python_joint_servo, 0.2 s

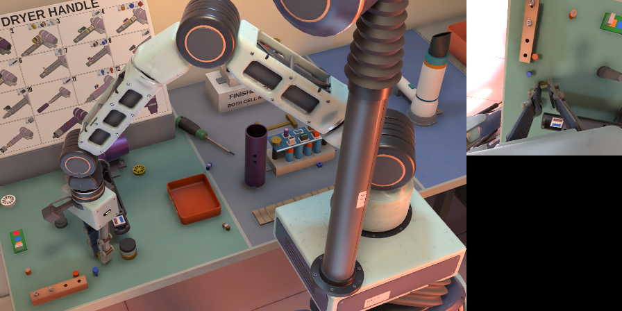R joints -57 50 7 93 -8 37 -49, 284 472 29, 0 0 -100, 89 45 1, 16. Torso joints 346. Base. Camera -633 562 1125, 67 -29 -68, -39 -92 0
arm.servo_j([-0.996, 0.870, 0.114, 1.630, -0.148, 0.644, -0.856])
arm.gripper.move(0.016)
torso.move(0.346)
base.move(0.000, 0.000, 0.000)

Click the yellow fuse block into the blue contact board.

arm.servo_j([-0.996, 0.833, 0.114, 1.637, -0.138, 0.674, -0.836])
arm.gripper.move(0.000)
